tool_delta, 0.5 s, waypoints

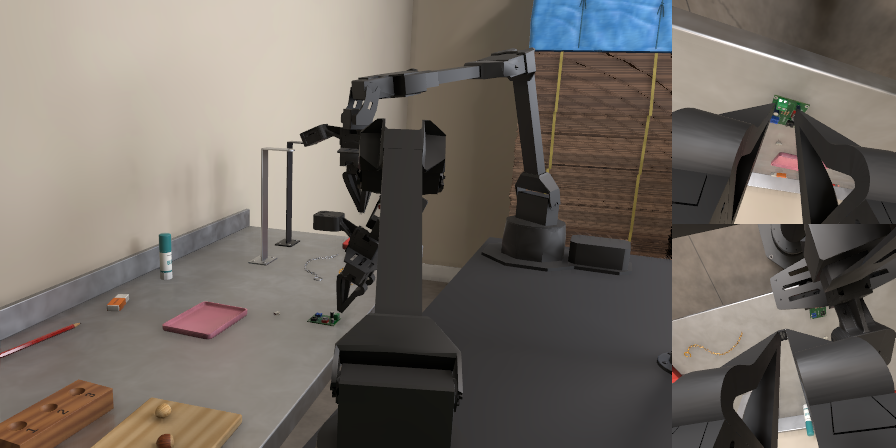R 50 218 1100, 0 100 -1, -32 -1 -95, 7. L 23 382 1034, -40 91 13, -30 0 -95, 20. Camera 417, 1 23 97, 100 -3 0

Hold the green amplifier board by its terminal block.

R501499500500500500496 L512498487500460500500
